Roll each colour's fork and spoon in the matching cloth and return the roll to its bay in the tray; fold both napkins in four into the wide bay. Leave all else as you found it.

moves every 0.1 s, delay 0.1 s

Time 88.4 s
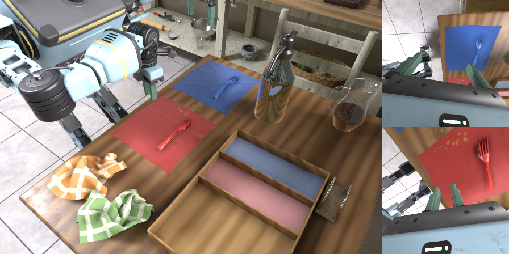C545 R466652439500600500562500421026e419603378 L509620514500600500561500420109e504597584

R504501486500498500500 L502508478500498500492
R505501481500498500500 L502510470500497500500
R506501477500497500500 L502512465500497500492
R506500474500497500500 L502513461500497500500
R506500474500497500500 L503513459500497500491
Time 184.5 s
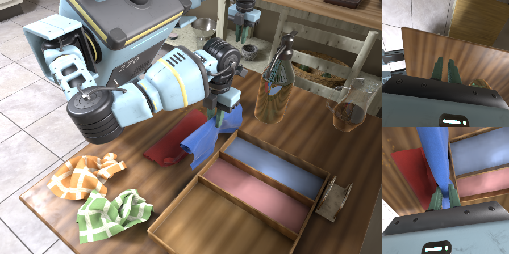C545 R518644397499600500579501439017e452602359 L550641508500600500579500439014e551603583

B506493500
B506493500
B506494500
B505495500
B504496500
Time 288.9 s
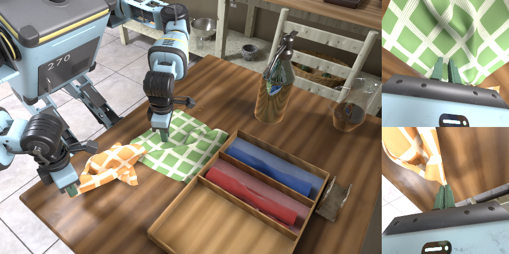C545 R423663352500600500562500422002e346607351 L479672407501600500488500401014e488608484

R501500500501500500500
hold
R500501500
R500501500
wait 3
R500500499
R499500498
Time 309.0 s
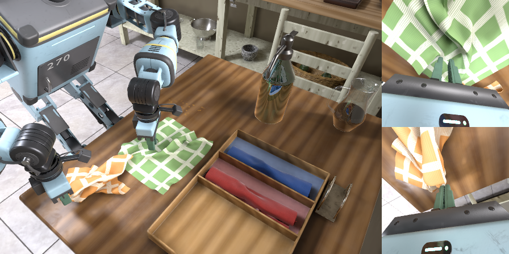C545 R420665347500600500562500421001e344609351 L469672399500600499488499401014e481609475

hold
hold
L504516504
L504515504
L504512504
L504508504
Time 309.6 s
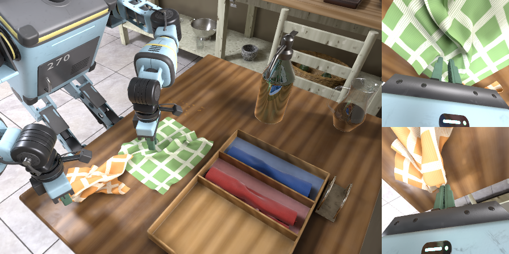C545 R421665347500600500562500421001e344609351 L470672399500600499488499401014e481609476

L503503503
L502499503500499500497
L501496502500494500500
L500494500500488500500
L499494499500486500500
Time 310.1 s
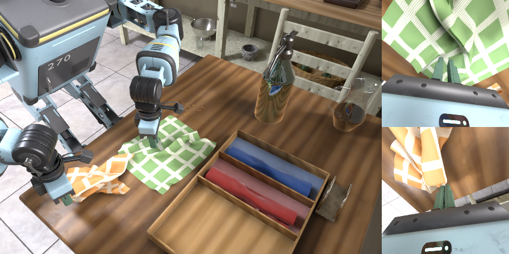C545 R421665347500600501562501421001e344609351 L471671400500600499492499400011e482609477

L499495499500485500500
L499495499500485500500
L499495499500485500500
L498496500501485500503
L498496500501485500500
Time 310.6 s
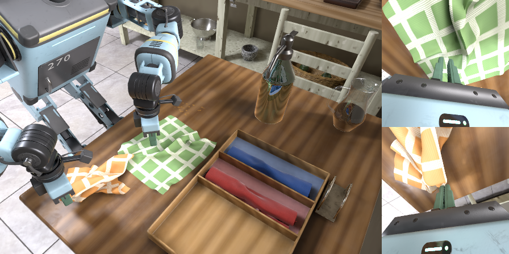C545 R421665347500600500562500421001e344609351 L470668400500600499521499402011e481607476

L499496499500485500500
L499496499500485500500
L498496499500486500500
L498496499500486500500
L499497500500488500500
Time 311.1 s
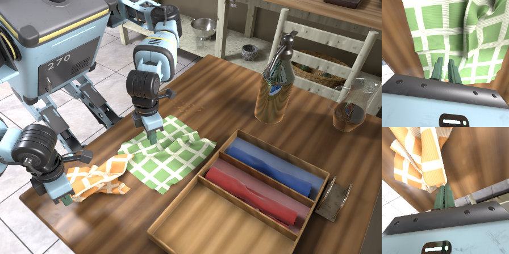C545 R421665347500600500562501421001e344609351 L469666399500600500548500412014e481606476

L500497500500491500500
L500498500500494500500
L499499500500496500500
hold
L500500500
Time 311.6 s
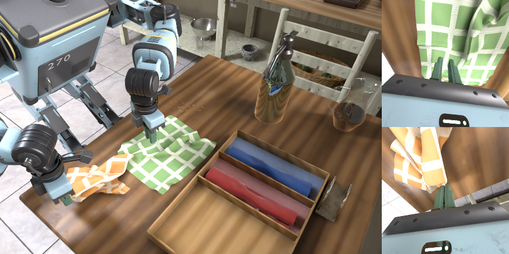C545 R421665347500600501562501421001e344609351 L469664399500600500561500421014e481605476

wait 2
R501501500
R501502500
R502503500
R503505501
R503506501
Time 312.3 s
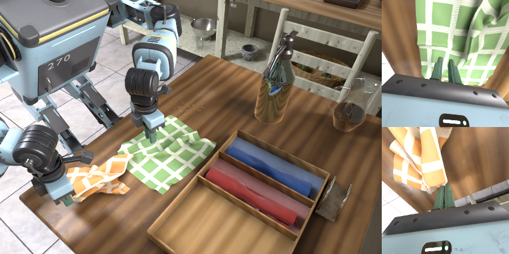C545 R421666347500600501562501421001e344609351 L469664399500600500561500421014e481605476

R504507500
R504507500
R503506501
R502503501
R501502501
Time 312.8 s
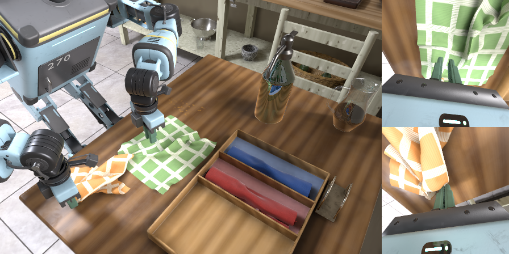C545 R423669347500600501562501421001e346611351 L469664399500600500561500421014e481605476

hold
R500500500
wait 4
R499500500
R499499501
hold
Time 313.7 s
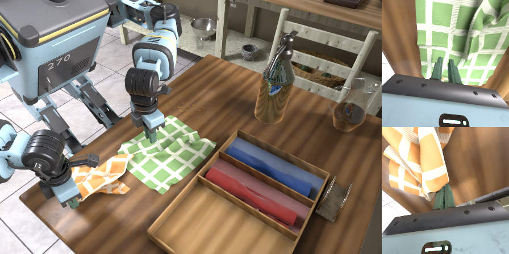C545 R423670347500600501562501421001e347611351 L469664399500600500561500421014e481605476

R500500500
hold
R500500500500500500515
R500500500
hold
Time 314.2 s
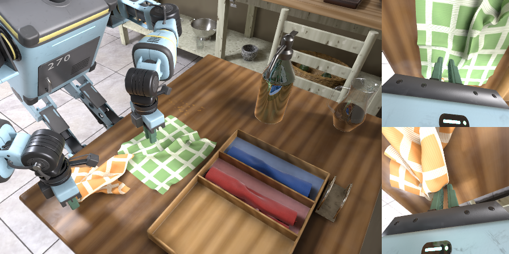C545 R423670347500600501562501421016e346611351 L469664399500600500561500421014e481605476

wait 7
R501500499 L501498500
R502499498 L502495500
R503497496 L503490501
R504494495 L505487502
R504488496 L510485505
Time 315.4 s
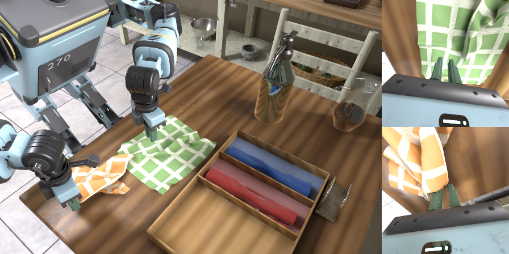C545 R424669346500600501562501421016e347611351 L470662400500600500561500421014e481604476

R504481497 L515483509
R504476499e504488500 L518483512
R504474501 L519485513
R507478505 L519489514
R512484509500499500503 L518493514501499500504
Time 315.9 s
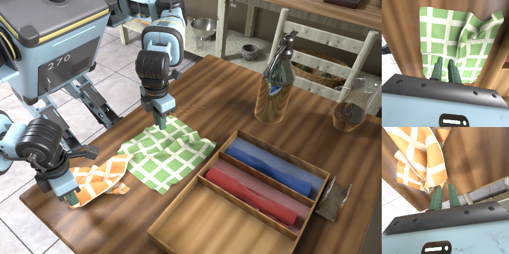C545 R426658345500600500562500421016e349606351 L478653405500600500561500421014e485599481

R517490514 L518496514500498500500
R520495517500498500506 L517498514500498500506
R522497519 L517499514500498500500
R522497518500498500500 L517499513
R521497518e522495504 L518499513500498500500
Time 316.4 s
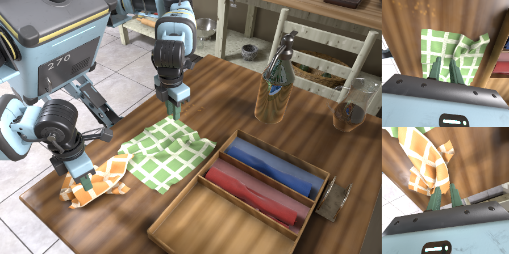C545 R436653353500600500564500423022e359604352 L487651412500600500563500423021e491598489

R521497518500499500505 L517500514500498500505
R522496518499498500500 L517500514500498500500
R522496518500498500500 L517499514500498500500
R521497518500498500500 L516499514500498500500e506495512
R519497517500498500503 L516499513500498500504e506496512
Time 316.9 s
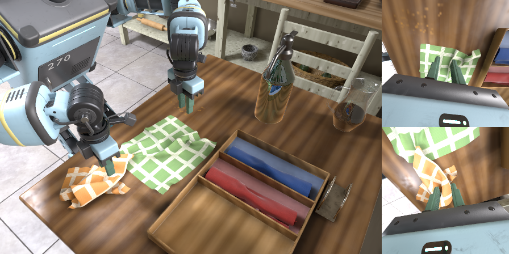C545 R448651363500600500566500425027e371603355 L497650420500600500566500425026e496598497

R516497515e516498506 L514500511
R513499511 L510501509
R510496507500499499500 L507497505500499499500
R505501505 L504501503
L502500501
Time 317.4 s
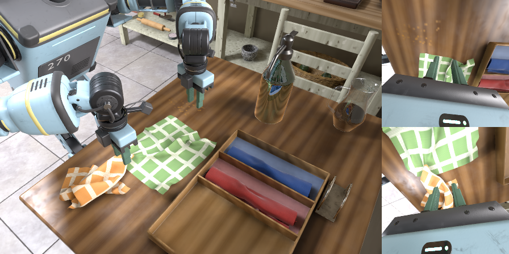C545 R456650371500600500568500427030e380602358 L504650425500600500568500427030e498597503

hold
hold
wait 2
B503498500
B511491500
B521483500
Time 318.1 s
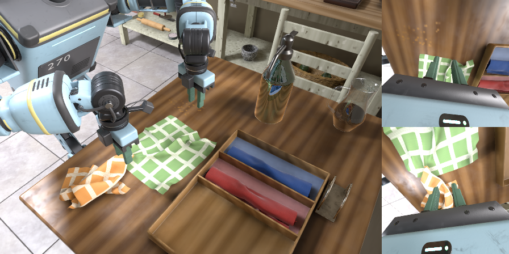C545 R456650371500600500568500427030e381602358 L504650426500600500568500427030e498597502

B528477500
B529476499
B524480499
B515488500
hold
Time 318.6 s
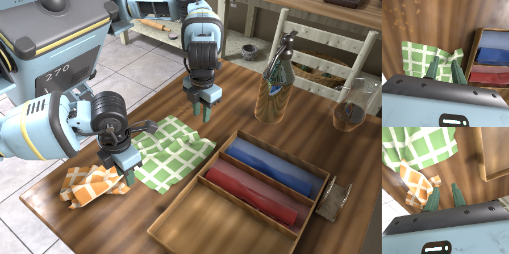C545 R460650353500600500568501427030e384602341 L508650408500600501568500427030e502597485

R500498503
hold
hold
hold
hold
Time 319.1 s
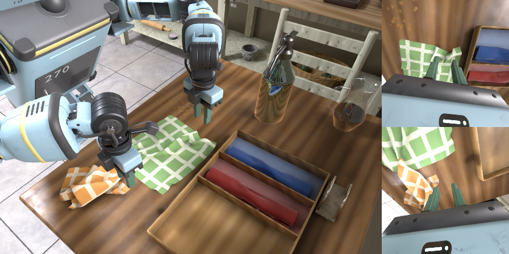C545 R461650353500600500568500427030e385602339 L509650407500600500568500427030e503597484

hold
R502501501 L501501499
R505504502500499500500 L501504498500499500500
R509507505 L502507497
R513510507500498500500 L504510495500498500500
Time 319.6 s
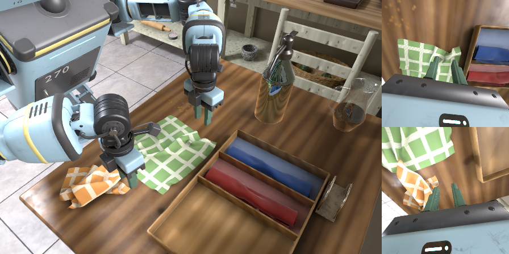C545 R462651353500600500569500427030e386602340 L509651406500600500569500427030e503597483

R517513509500497500500 L506513493500497500500
R521516510500497500500 L506516492500497500500
R522517511500497500500 L507517492500497500500
R522517512499497500500 L507516492500497500500
R519514510499498499500 L506513493499498500500
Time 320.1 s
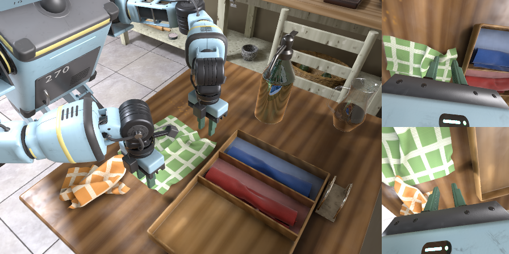C545 R473659358499600500573501431030e396606345 L513659402500600501572500431030e501601479

R514511508500498499500 L504511494499498500500
R509507505 L503507496
R506504502 L501505498500499500500
R503502501 L500502499
hold
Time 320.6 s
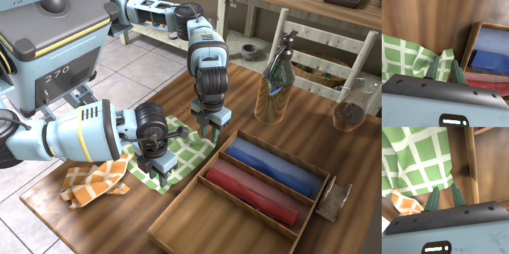C545 R479663362500600500574500433030e402609349 L514664400500600500574500433030e500605476

R500500500
L500500500
hold
hold
L500500501
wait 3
R500501500 L500501500
R500503500 L501503500
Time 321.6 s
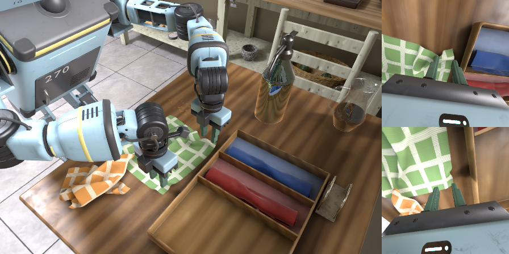C545 R479664362500600500574500433030e403609350 L514664400500600500574500433030e500605476

R500505500 L501506500
R500507500500499500500 L500508500
R500510500e500501500 L500509500
R500511500 L500510500
R500509500 L500510500
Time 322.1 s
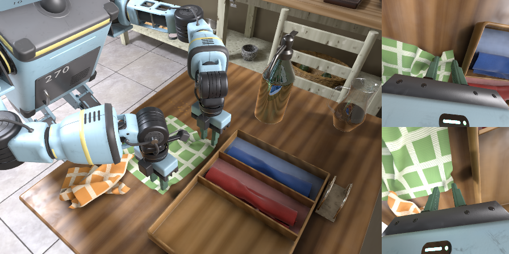C545 R479668362500600500575500433030e403610350 L515667400500600500574500433030e500606476

R500509500 L500509500
R500506500 L500506500
R500504500 L500503499
L500501499
L500501500
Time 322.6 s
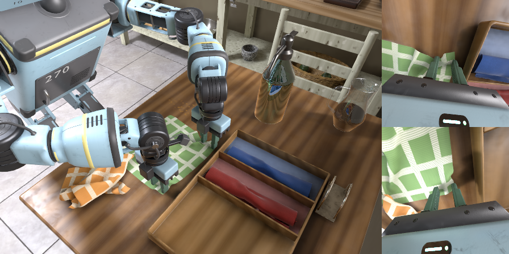C545 R479671362500600500575500433030e403612350 L515671400500600500574500433030e500608476

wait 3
R500501500 L500501500
R500502500 L500502500
R500503500 L500503500
R500504500 L500504500
R500504500
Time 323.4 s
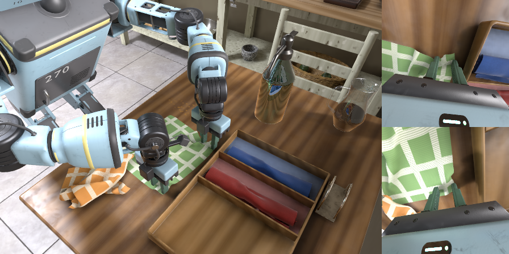C545 R479672362500600500575500433030e403612350 L514671400500600500574500433030e500609476

R500504500500500500494 L501504500500500500494
hold
hold
hold
R500504500500500500496 L501503500500500499496
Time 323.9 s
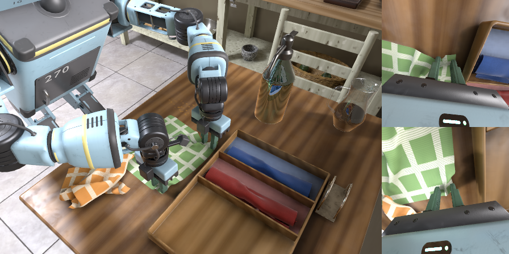C545 R479672362500600500575500433024e403612350 L514671400499600500574500433024e500609476

hold
R501504499500500500496 L501504500500500500496
hold
R500504500500500500495 L501504499500500499495
hold
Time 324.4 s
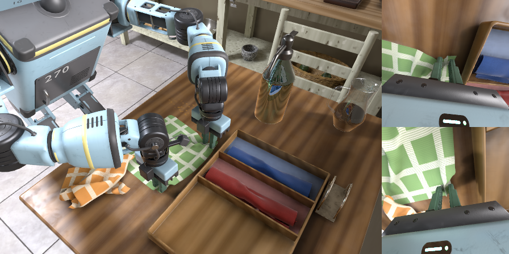C545 R479672362500600500575500433012e403612350 L514671400500600499574500433012e500609476

R500503499500500501497 L500504500501500500497
hold
R500504500500500500497 L501503500500500500497
R500504500
L500504500
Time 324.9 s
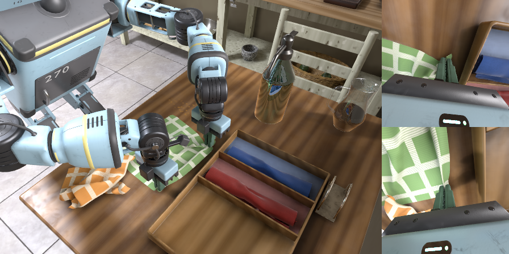C545 R479672362500600500575500433002e403612350 L515671400500600500574500433002e500609475

hold
hold
hold
hold
hold
hold
R500503500
hold
R500504500
L500503500
hold
L500504500
hold
hold
hold
hold
hold
hold
R500503500
hold
R500504500
hold
hold
hold
hold
hold
hold
hold
hold
hold
hold
hold
R500503500
hold
R500504500
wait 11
R500503500
hold
R500504500
hold
hold
hold
hold
R500501500 L500501500
R500498500 L499498501
R500491501 L499491502500500500495
R499483502 L498483503500499500500
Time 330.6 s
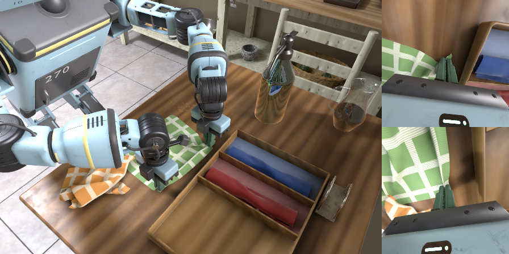C545 R479671362500600500575500433002e403612350 L514671400500600500574500433002e500609476

R499476504500499500500 L498477506
R500473505 L498475508501498500500
R501472507500498501500 L498472510
R502472508500497501500 L497472511500498500500
R502471509e503483504 L497472512500497500500
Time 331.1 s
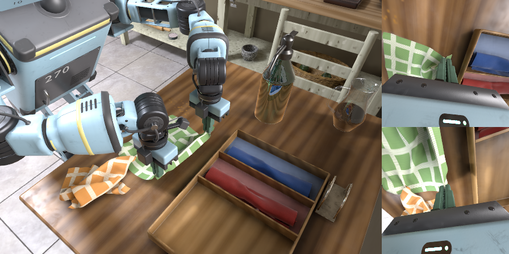C545 R479657365500600500576500435002e403607350 L513657404500600500576500435002e502602480

R501472509500498500500e504483504 L497472512
R501472509500497500500e502484504 L498471511500498500500
R502472509 L499471511500498500500
R503471509500498500500 L500472511500498500500
R504471508 L501472510500498500500
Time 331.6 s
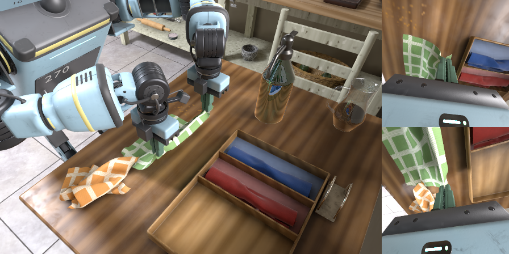C545 R480641370500600500579500439002e405598352 L512641411500600500579500438002e504594487

R505471506 L503471508
R506471507 L505471507
R506471507 L506470507
R506471506 L506471506
R506471506e507483514 L506471506
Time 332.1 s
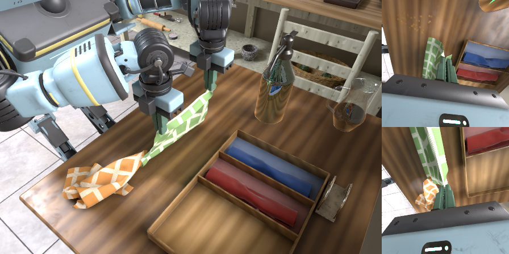C545 R483625374499600500579500439002e409590358 L514625415500600500580500440002e503586490

R506473506e507482515 L506473506
R505477505 L505477505
R505482504 L504482503
R503487502 L503488502
R502492501 L502493501
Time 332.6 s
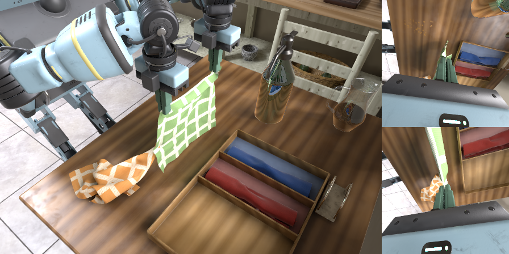C545 R486612376499600500580500439002e413582366 L517612418500600500580500440002e501580490

L501496501
hold
hold
hold
hold
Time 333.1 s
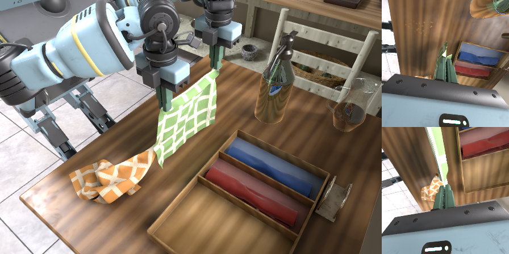C545 R486611376499600500580500439002e414581367 L517611418500600500580500439002e501579490

hold
hold
hold
hold
hold
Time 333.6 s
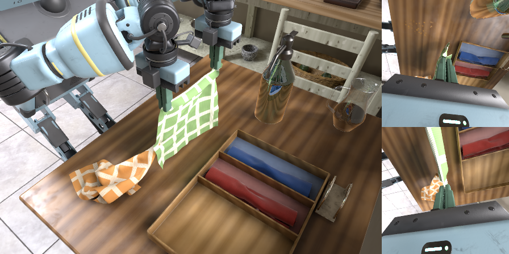C545 R486611376499600500580500439002e414581367 L517611418500600500580500440002e501579490

hold
hold
hold
hold
hold
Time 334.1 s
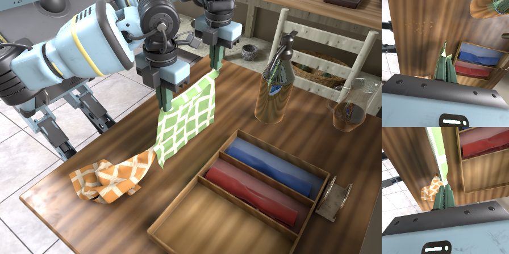C545 R486611376499600500580500439002e414581367 L517611418500600500580500440002e501579490

hold
hold
hold
hold
hold
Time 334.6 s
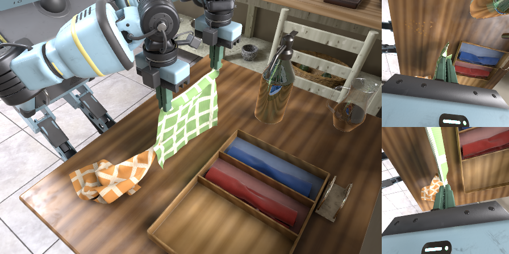C545 R486611376499600500580500439002e414581367 L517611418500600500580500440002e501579490

hold
hold
R499502501 L499502500
R498504502 L498505501
R497508502 L497509503
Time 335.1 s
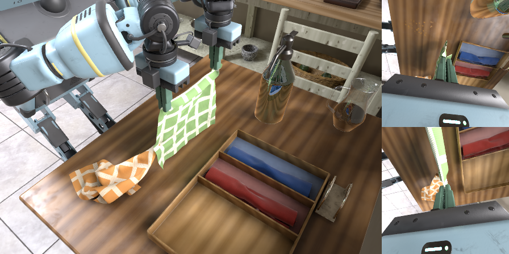C545 R486612377499600500580500439002e414581367 L517611418500600500580500440002e501579490

R495512504 L495512504
R492515506e490503488 L492515506
R489517508e488500487 L489517508
R487517510e488502487 L487517510e506505514
R486517511e490505487 L486516510e504502515
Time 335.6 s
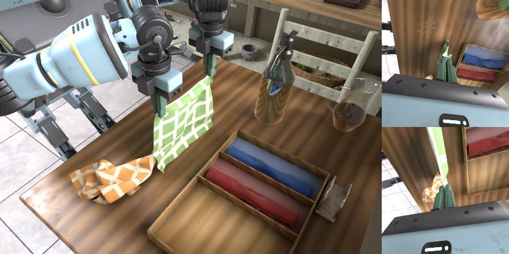C545 R481619380500600499580500439002e410583361 L513619422501600500580500440002e504583495

R486516511501500500500e490507488 L485515511e505505514
R486516511e491507489 L485516511e505508513
R486516511 L486516511e504506512
R486517511 L486516511
R486517511 L485517511
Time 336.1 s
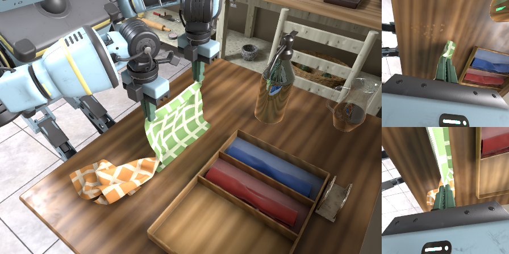C545 R473628386500600500579500439002e405586355 L505628428501600500580500440002e506586503

R486516510 L486518511
R486517510 L486517510
R486518511 L486517510
R486518511 L486518511
R487517510 L487518510
